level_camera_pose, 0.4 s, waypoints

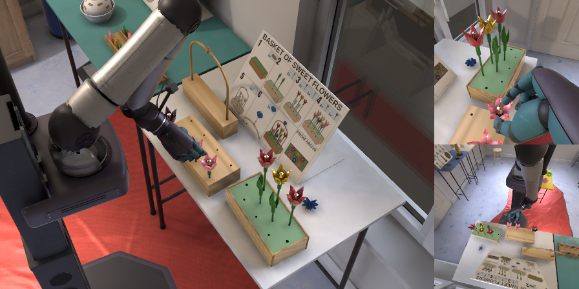R -53 1289 1018, 47 82 31, 56 -1 -83, 12, tips 15 28 125, 15 66 126, 6 43 74, -9 40 66, -22 39 60. Base. Camera 2284, 0 78 62, 100 0 0
R487822505547582531556499417012t500500500i500500500m500500500r500500500l500500500 B500500500

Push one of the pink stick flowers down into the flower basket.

R474826513547586522542500409012t499499500
